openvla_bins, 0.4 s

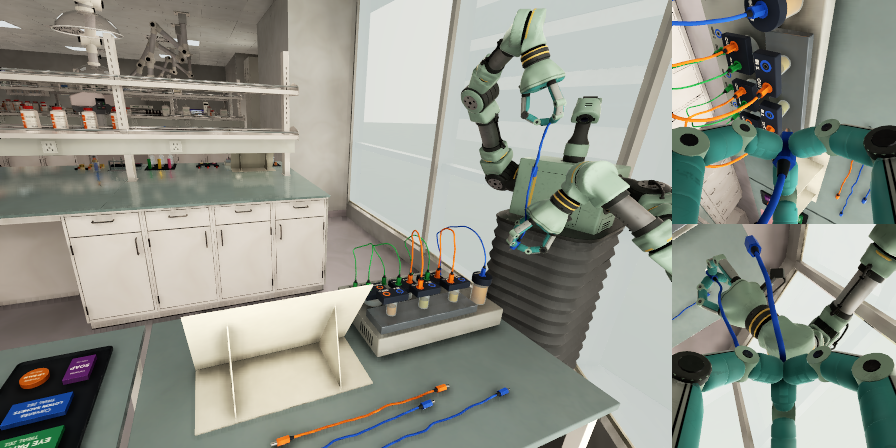R 536 -250 812, 31 95 8, 76 -20 -62, 0, tips 0 -9 133, 6 4 133, -6 3 133. L 483 58 890, -43 69 58, 69 67 -27, 8, tips 0 13 132, 9 -5 132, -12 -6 131. Base. Camera 658, 4 -94 -33

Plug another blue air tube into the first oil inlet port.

128 128 127 128 128 128 23 128 128 128 128 128 128 128 128 128 128 128 127 128 128 128 0 128 128 128 128 127 129 128 127 128 128 127 128
